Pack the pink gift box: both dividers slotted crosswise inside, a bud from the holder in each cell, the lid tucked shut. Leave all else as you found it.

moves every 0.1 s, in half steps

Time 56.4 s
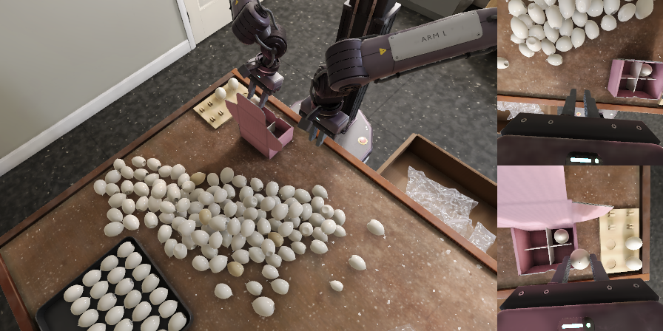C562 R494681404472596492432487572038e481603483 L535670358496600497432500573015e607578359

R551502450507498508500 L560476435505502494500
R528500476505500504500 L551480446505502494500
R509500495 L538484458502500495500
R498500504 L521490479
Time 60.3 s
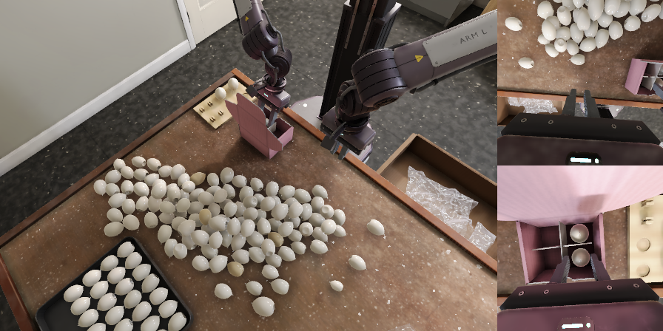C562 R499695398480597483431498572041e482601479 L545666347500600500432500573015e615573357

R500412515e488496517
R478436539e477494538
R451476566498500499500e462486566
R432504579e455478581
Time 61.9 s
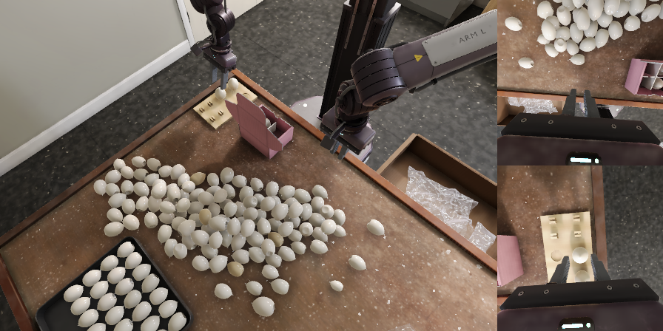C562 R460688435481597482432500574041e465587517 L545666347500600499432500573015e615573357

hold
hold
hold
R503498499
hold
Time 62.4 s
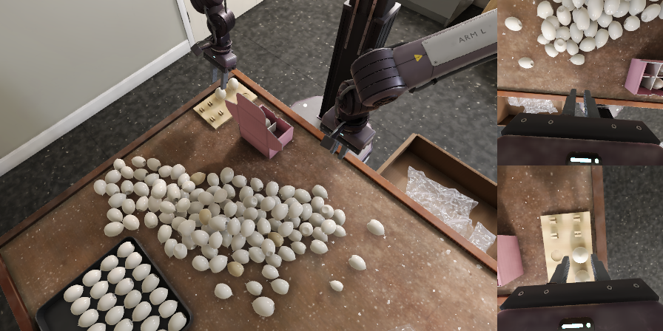C562 R460688434481597482432500574041e465587516 L545666347500600499432500573015e615573357

hold
hold
R502514501500502500509e499502487
R503528499
R503530499
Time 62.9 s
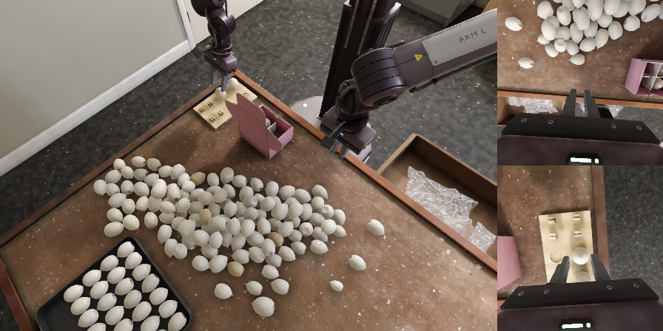C562 R460691434481597483433500574041e465588515 L545666347500600499432500573015e615573357

R504528502
R501526503
R501524503
R501514503
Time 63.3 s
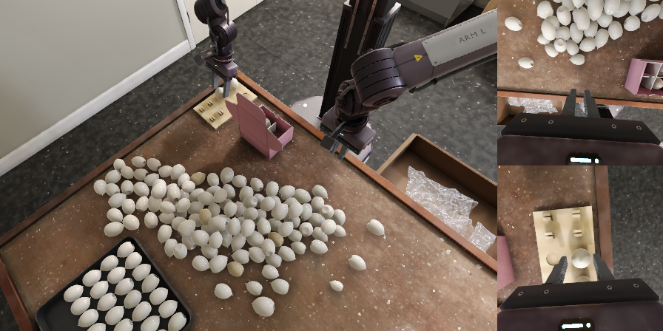C562 R461698434481597483433500574050e466591513 L545666347500600499432500573015e615573357

hold
hold
R502500501499500502496
hold
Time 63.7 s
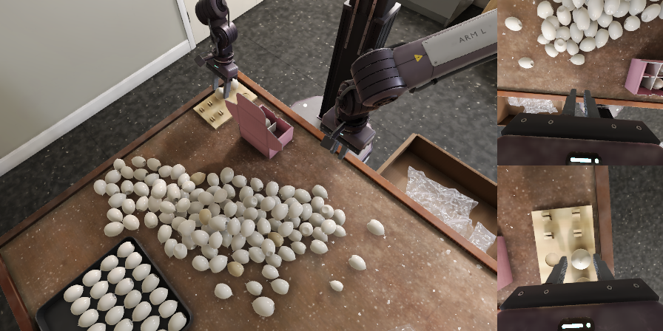C562 R461699434481597482433500574050e467591513 L545666347500600499432500573015e615573357

R501498503500500500496
R501498503
hold
R502498501500500500496
hold
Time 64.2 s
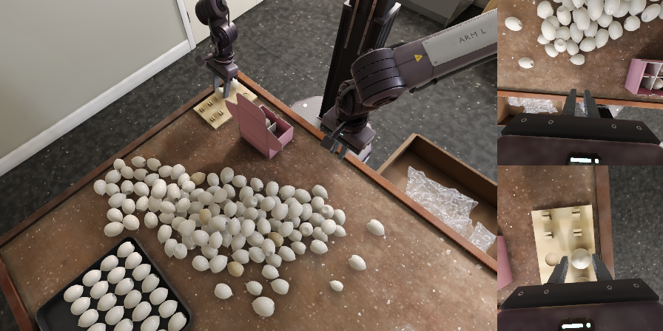C562 R461698434481597483433500574046e467591513 L545666347500600499432500573015e615573357

R502498501500500500496
hold
R499500502500500500496
hold
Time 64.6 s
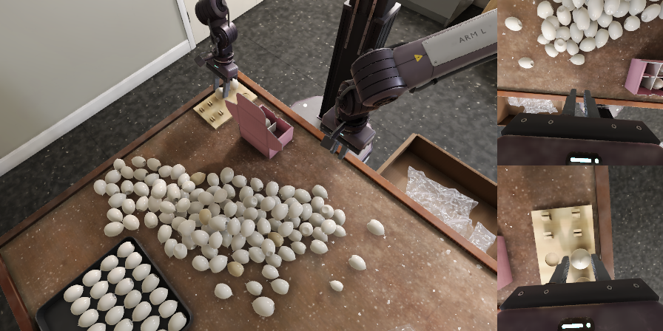C562 R460699434481597483433500574042e467591513 L545666347500600499432500573015e615573357

R502498501500498500496
hold
hold
R502498501500500500496
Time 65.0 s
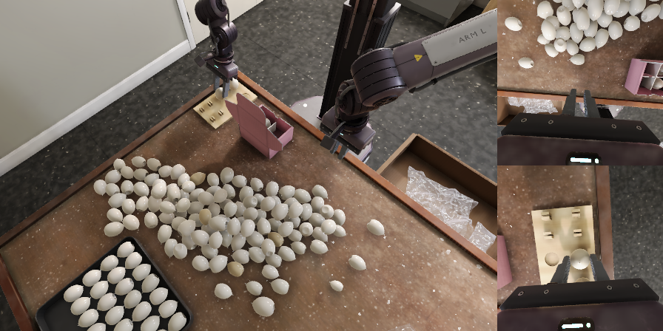C562 R461698434481597483432500574038e467591513 L545666347500600499432500573015e615573357

hold
R502494501500500500496
R502472501498500499505
R503446499
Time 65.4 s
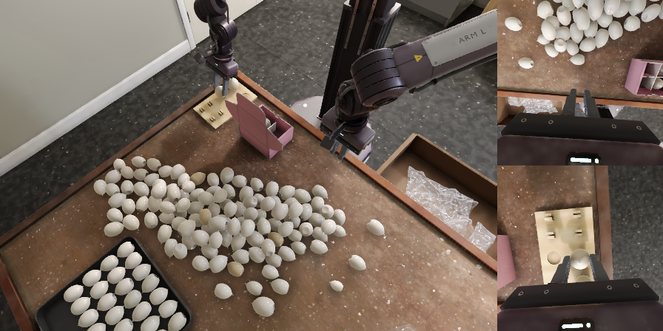C562 R461694434481597482432500574037e466590514 L545666347500600499432500573015e615573357

R510432487498500499500
R521432472496500498500
R539452447494500495500e495502472
R554472428491498491500e502514451
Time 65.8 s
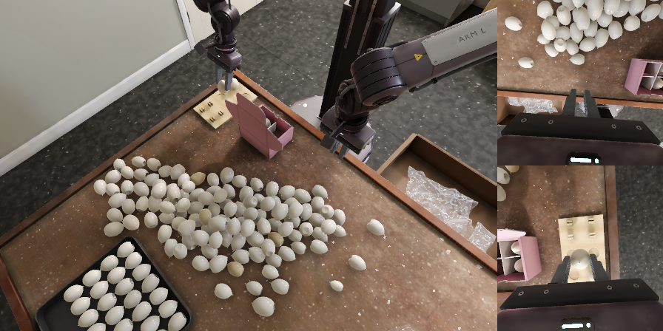C562 R467682425484596478432506573037e464588513 L545666347500600499432500573015e615573357

R562484420490496489500
R563486419490498489500
R563490419487498490500
R563492419485498489500
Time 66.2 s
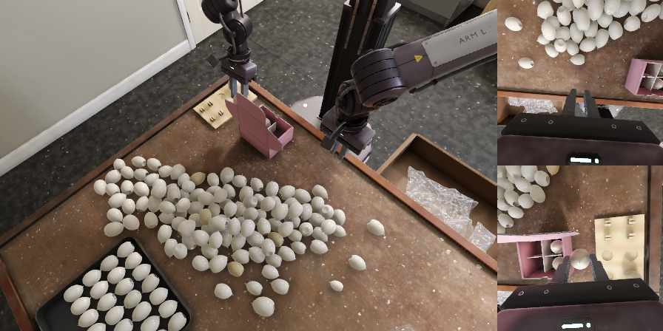C562 R481680407493595470432518571037e468593502 L545666347500600499432500573015e615573357

R562498420484500486500e520520445
R562502420485500485500e522518446
R560504420484500486500e528520447
R559502421484500486500e531518450
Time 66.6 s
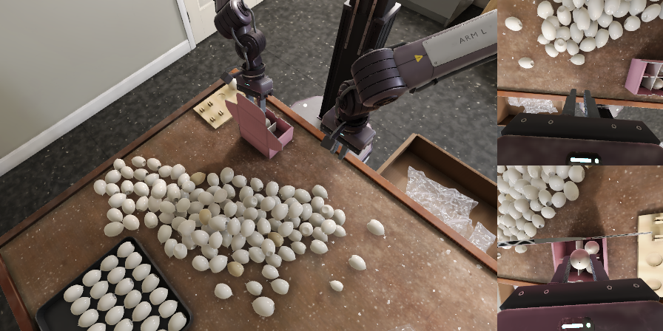C562 R495681388503591459435533568037e473598491 L545666347500600499432500573015e615573357

R551502435486500487500e528514458
R537500451489500491500
R520500476
R506498496
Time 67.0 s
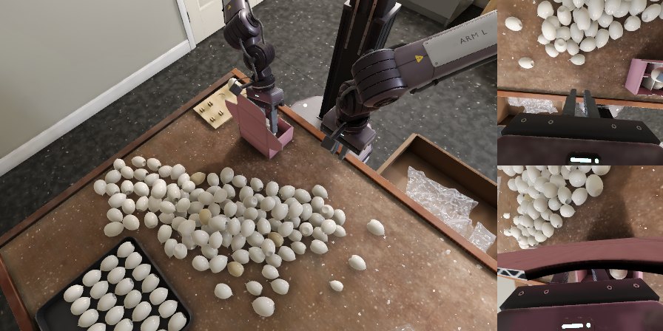C562 R502681379509588454437540566037e478600484 L546666347500600500432500573015e615573357

hold
hold
hold
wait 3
R498498504
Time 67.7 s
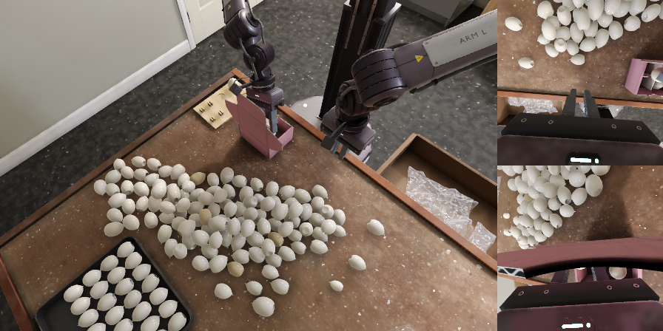C562 R502681379508588454437540566037e478600484 L545666347500600500432500573015e615573357

hold
hold
hold
R498518499495500496500
R495540498492500494500
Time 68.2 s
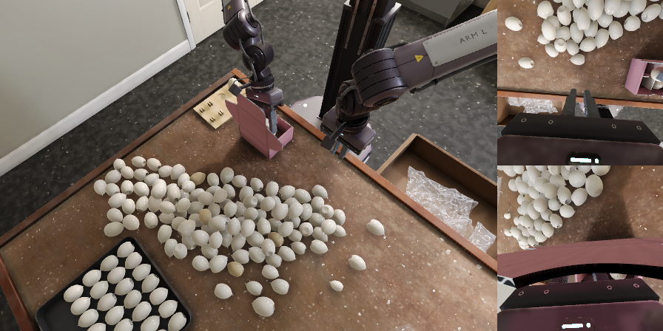C562 R501683379510588453437542565037e478601484 L545666347500600500432500573015e615573357

R496544498494500495500
R498534499
R497522503506500507500
R494514508515500515500
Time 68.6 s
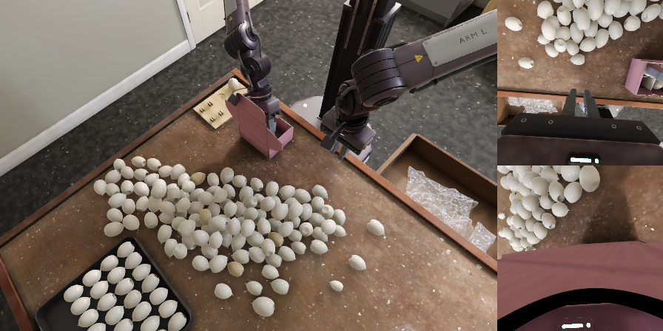C562 R501691378511587451438544565037e481603482 L545666347500600499432500573015e615573357

R497512507520500520500
R498514505523500521500
R498516505523500521500e524490441
R495514506523500521500
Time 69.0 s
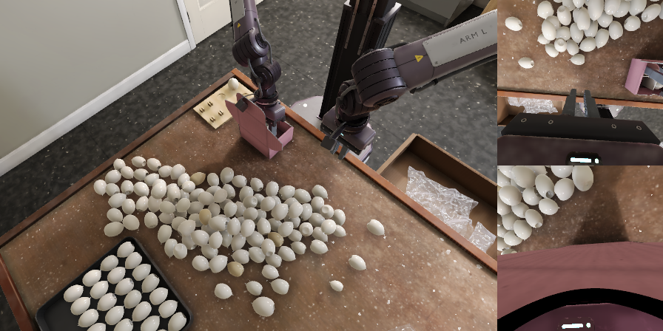C562 R500695379495594467432521570037e485601473 L545666347500600499432500573015e615573357

R494516508523500521500
R496516509520500520500
R499512506510500511500
R504506502
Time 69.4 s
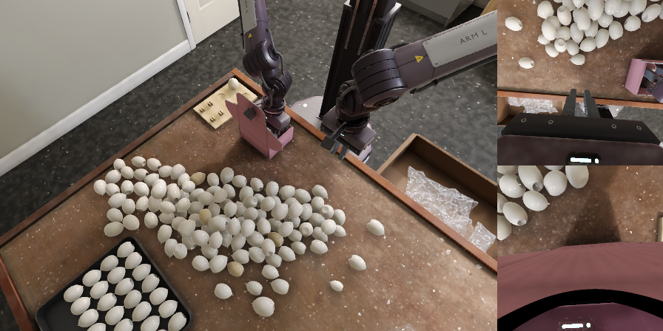C562 R499698380483597480430502572037e492600464 L546666347500600500432500573015e615573357

hold
R501500503500500500500
hold
hold
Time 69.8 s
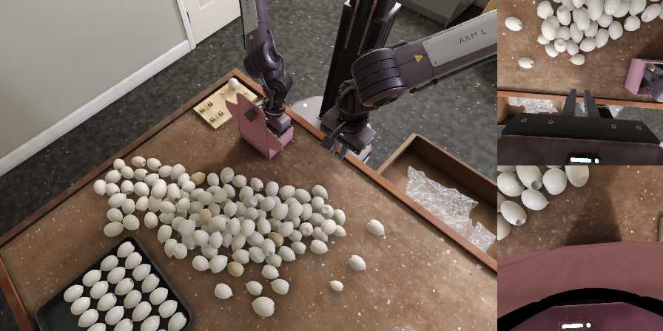C562 R499699380482597481430502572037e493600463 L545666347500600499432500574015e615573357

R502496501
hold
hold
R501496503
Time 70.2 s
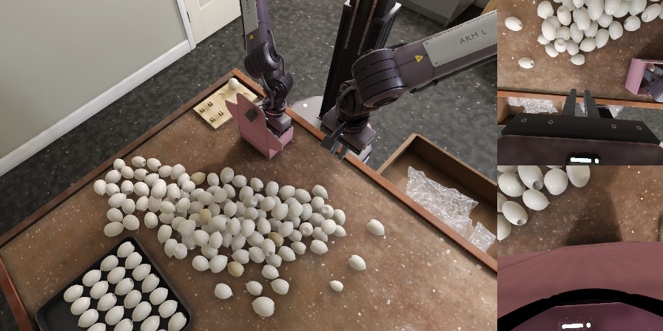C562 R500699379483597481430502572037e493600463 L545666347500600500432500573015e615573357

hold
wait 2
R499498502500500500510
R499498502500500500503
R501482503
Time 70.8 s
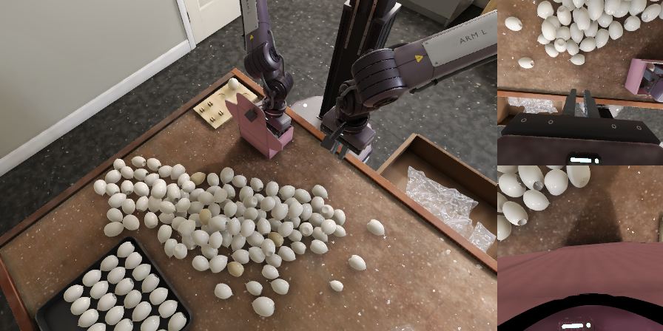C562 R499699379483597481431502572037e493600463 L545666347500600500432500573015e615573357

R500454504
R495434515
R487426534e458496534
R476440559e454498549
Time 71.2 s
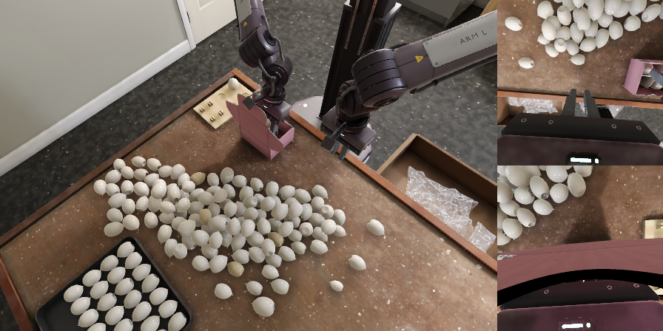C562 R499686382483597481430502572040e486600469 L546666347500600500432500573015e615573357

R460466581e455500567
R451488594502500501500e456498579
R452496597e460494581
R454500598502502501500e463488582
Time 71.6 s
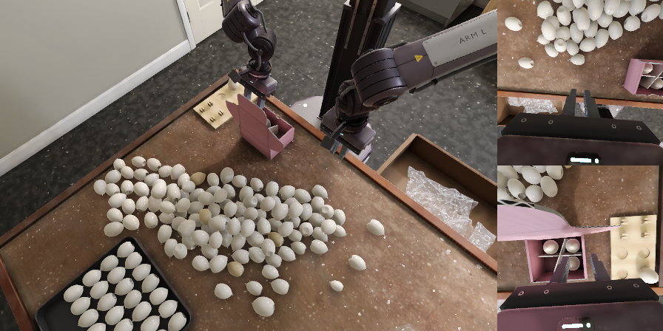C562 R488681401482596481430501572040e476599487 L545666347500600500432500574015e615573357

R459506598e467484584
R462510599e471478584
R466516601502502501500e476474583
R468520600
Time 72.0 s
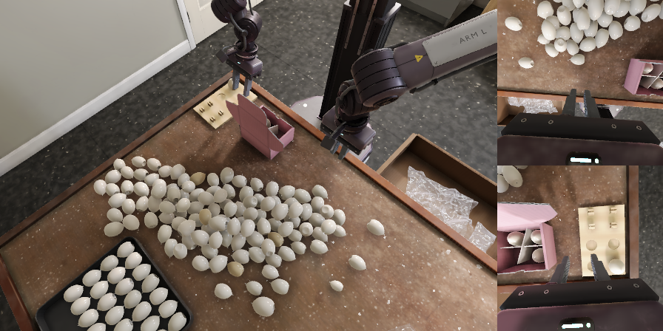C562 R479683423481597482431500573040e469594506 L545666347500600500432500573015e615573357

R469520598500502500500
R471518590
R475514574500502500500
R485510548
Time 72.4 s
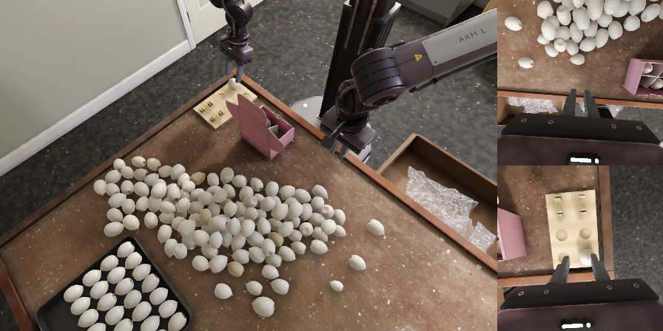C562 R473688442481597483433500574040e466587523 L545666347500600499432500573015e615573357

R495504520
hold
hold
hold
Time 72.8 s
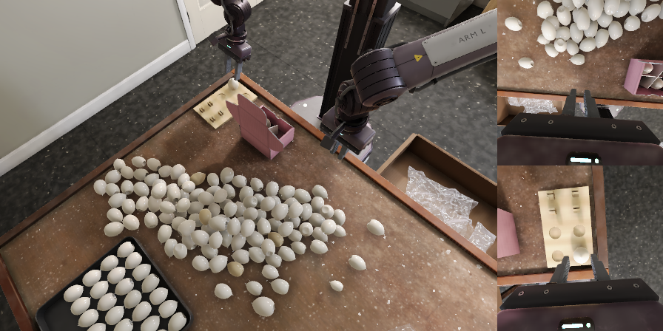C562 R472688444481597483433500574040e466586525 L545666347500600499432500573015e615573357

hold
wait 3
R501502503
hold
hold
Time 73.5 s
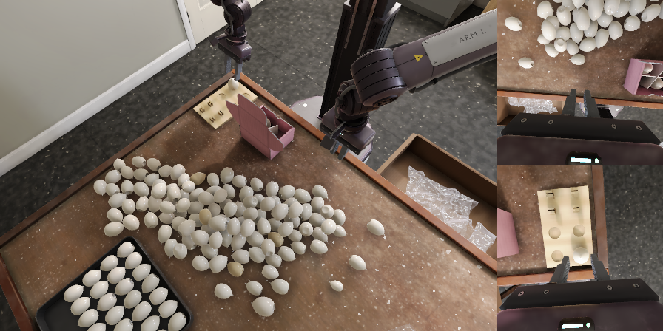C562 R472689445481597483433500574040e466586525 L545666347500600499432500573015e615573357

R502498501
hold
R501506503500500500510
R500520504
R501530503
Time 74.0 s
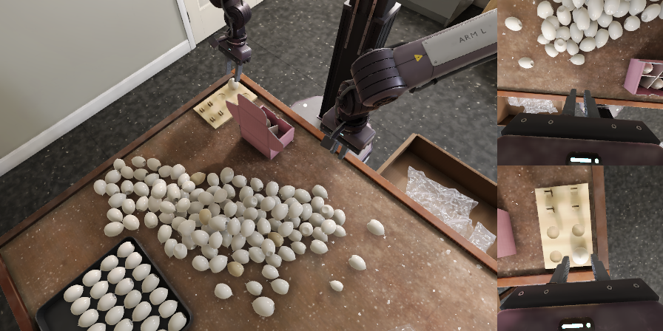C562 R472692445481597483433500574040e467587524 L545666347500600499432500573015e615573357

R503530503
R503528503
R501526503e501508487
R500520500
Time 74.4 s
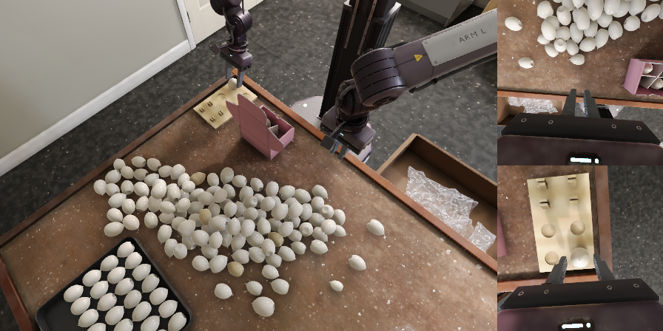C562 R472698445481597483433500574050e468589522 L545666347500600499432500573015e615573357

R500508500
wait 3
R501498503500500500496
hold
R502500501500500500496
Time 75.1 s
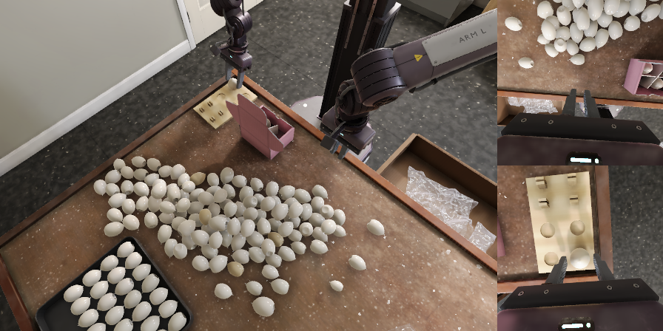C562 R472699445481597483433500574050e468590522 L545666347500600499432500573015e615573357

hold
hold
R500498500497500501496
hold
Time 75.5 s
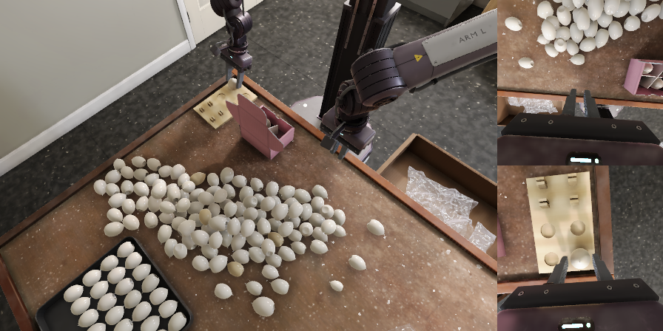C562 R472699445481597482433500574046e468590522 L545666347500600499432500573015e615573357

R501498503500500500496
hold
R501498503500500500496
R501500503500500500496
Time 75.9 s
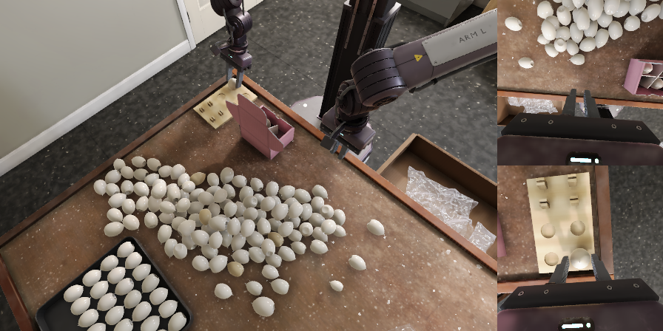C562 R472699445481597482433500574042e468589522 L545666347500600499432500573015e615573357

hold
R502498501500500500496
R502498501500500500496
hold
R500498500500500500496
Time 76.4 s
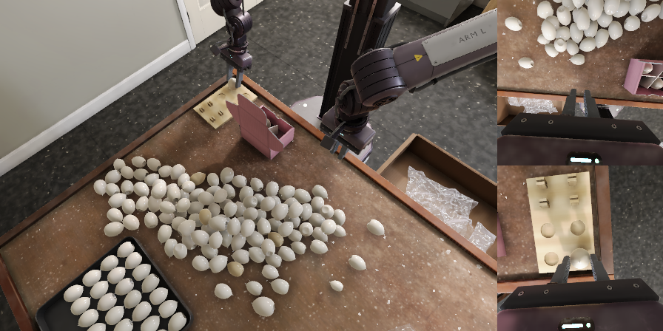C562 R472699445481597482433500574038e468590522 L545666347500600499432500573015e615573357

R500498500500500500505
hold
R501484503
R501456503
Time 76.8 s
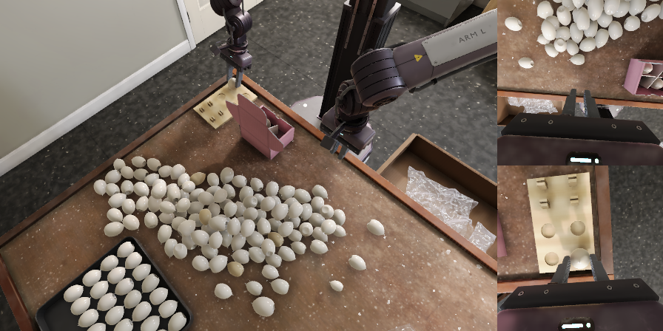C562 R472698445481597482433500574038e468589523 L545666347500600499432500573015e615573357

R506436492
R514430473498498499500
R523442449e492504468
R533464425497498497500e499524438
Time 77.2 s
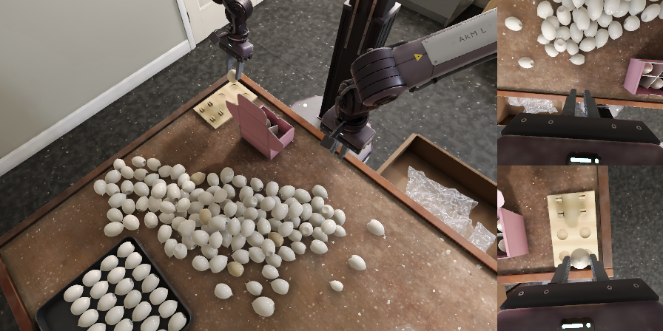C562 R475684439482596481432502573038e466587522 L545666347500600499432500573015e615573357

R539480408497498497500
R542486405495498496500
R545488409495498496500
R550490413495498496500
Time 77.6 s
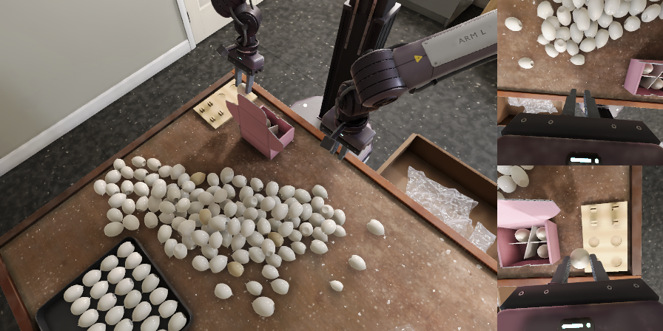C562 R484680418485596478431506572038e469595505 L545666347500600500432500573015e615573357

R557494416494498495500e524524423
R564500421492498494500e526518426
R570502426492500494500e535520432
R572502427492500494500e538518434
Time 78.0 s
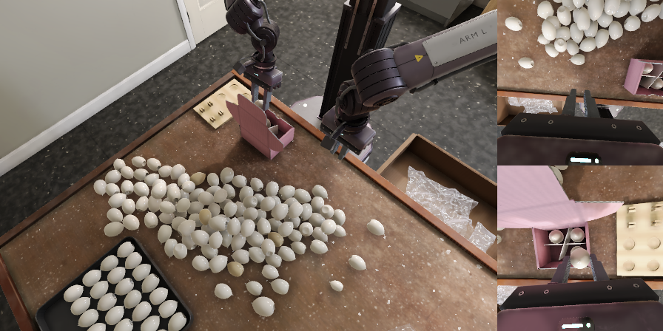C562 R498680400490596474431512571038e476600490 L545666347500600499432500573015e615573357

R564504435494500495500e536514439
R552502447495500496500e531508450
R534500467495500496500
R514498489
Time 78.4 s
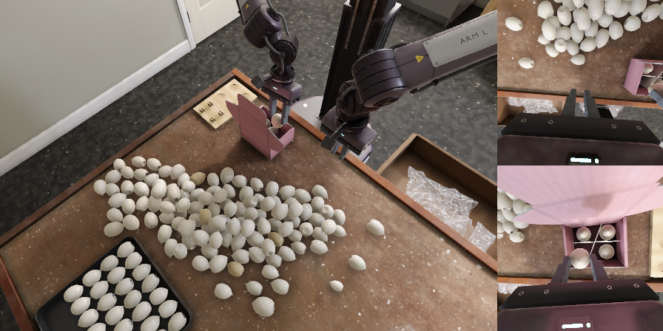C562 R509681388493595470431517571038e482602479 L546666347500600500432500573015e615573357

hold
hold
hold
hold
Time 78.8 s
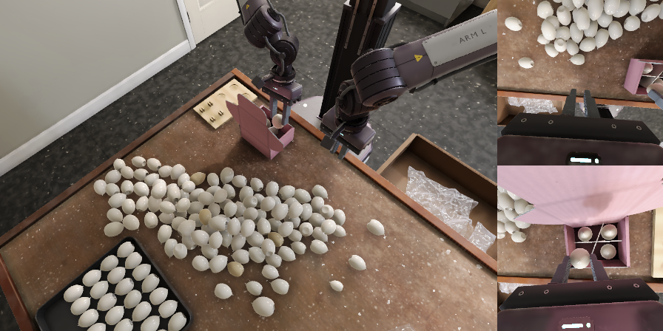C562 R510681388493595470431518571038e482602480 L545666347500600499432500574015e615573357

hold
R501524503503500503500
R499546502506500505500
R498544504507500508500
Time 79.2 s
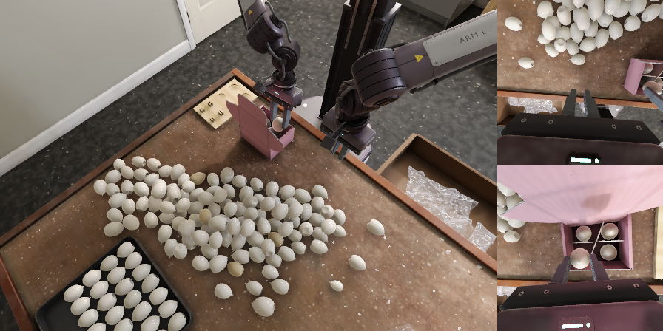C562 R510687387491596472431514571038e485603477 L545666347500600499432500573015e615573357

R498530505507500510500
R496516509506500507500
R490504513505500504500
R489500515503500503500
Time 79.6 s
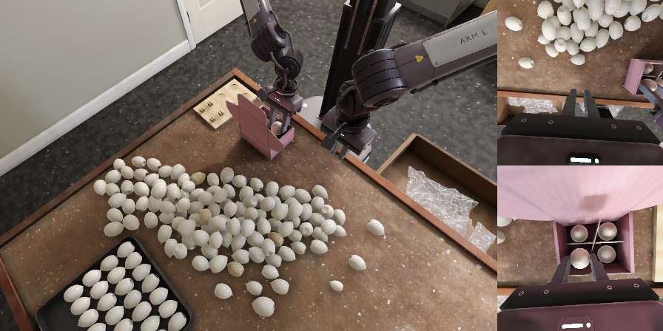C562 R509691389486596477431507572038e487604475 L546666347500600500432500573015e615573357

R492498512
R498496504497500497500
R507496494493500492500
R511496490490500489500
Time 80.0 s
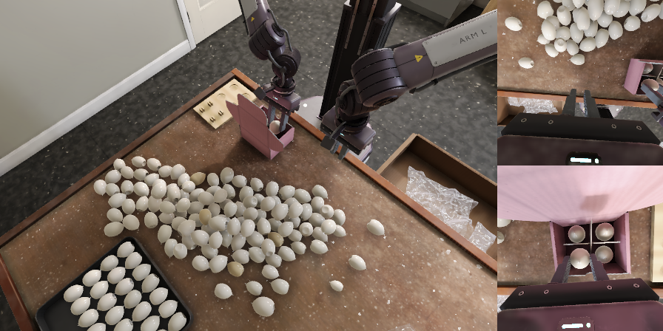C562 R508691389488596475431510572038e486604477 L545666347500600500432500574015e615573357

R510494491490500489500
R506494496492500494500e490494502
R502498501
hold
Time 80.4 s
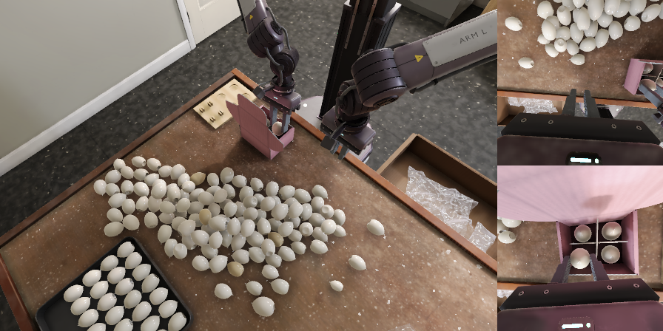C562 R510690387493595470432517571038e484603478 L545666347500600499432500573015e615573357

hold
hold
R501506503495500496500
R501514503493500492500
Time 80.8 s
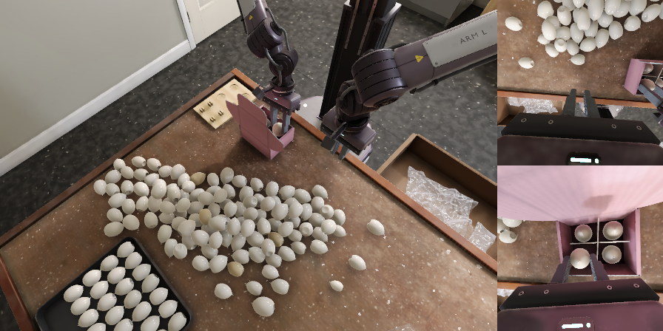C562 R510692387495595468432520570038e484603479 L546666347500600500432500573015e615573357

R498522505502500501500
R495526506514500513500
R495524506520498520500
R495518506518500519500
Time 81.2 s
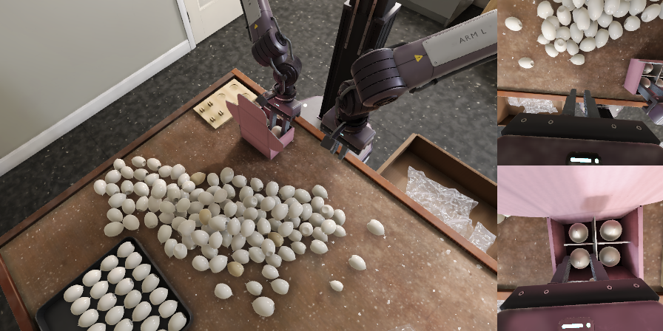C562 R509697388486596477430507571038e488604474 L545666347500600500432500573015e615573357

R498512504510500511500
R502506501
hold
R501498503500500500500
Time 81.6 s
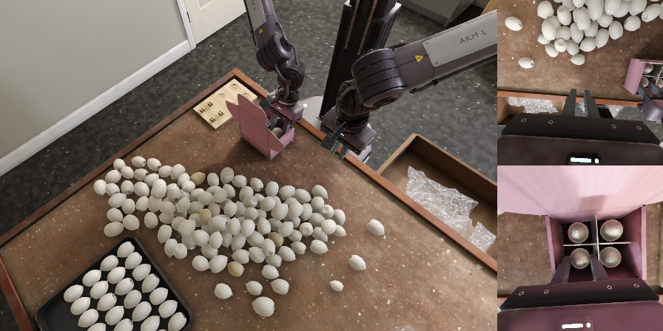C562 R509699388483597480430502571038e491604470 L545666347500600499432500573015e615573357

R501498503
hold
R501500503500500500510
R501498503500500500503
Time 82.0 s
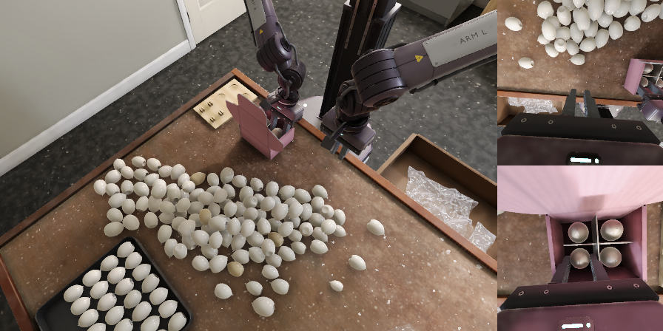C562 R510699388483597481430502571038e491604470 L545666347500600500432500573015e615573357

R499494502
R498474504
R498456504
R490462507500500489500
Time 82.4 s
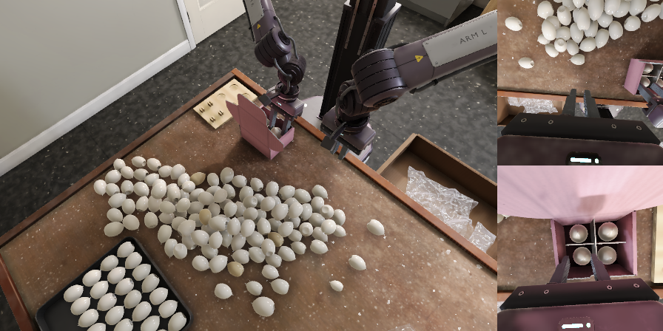C562 R509693388484597480430503571041e490604472 L545666347500600500432500573015e615573357

R483476510502498477500e481492509
R477488512504498471500
R480494511503498473500
R488498508503500484500
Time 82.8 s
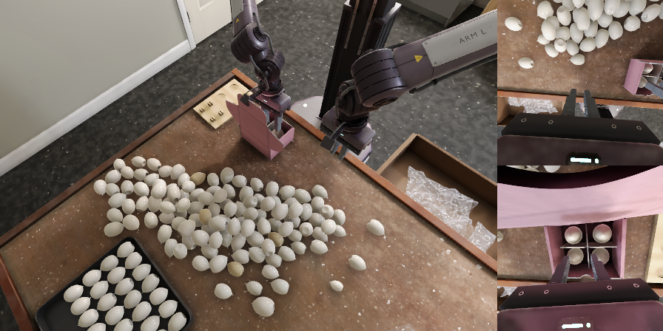C562 R504691390503599483431514571041e486603474 L545666347500600500432500573015e615573357

hold
hold
hold
hold
hold
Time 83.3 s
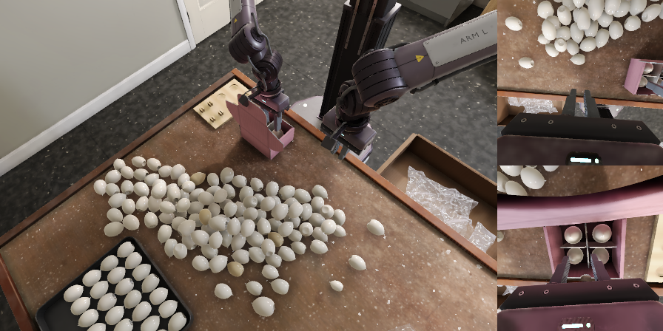C562 R505691390504599484431515571041e486602474 L546666347500600500432500573015e615573357

hold
hold
R500496504
hold
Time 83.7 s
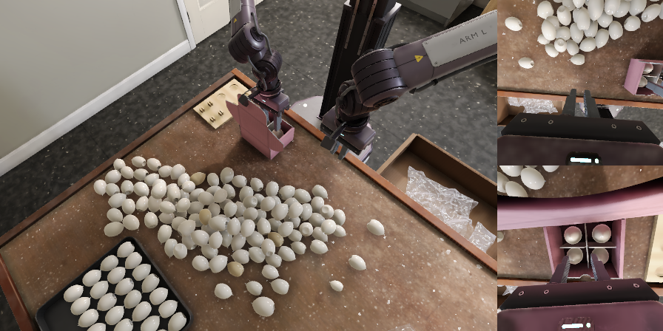C562 R505690390504599484431515571041e486602474 L545666347500600500432500573015e615573357

R498498504
hold
hold
R501510503
R504518502
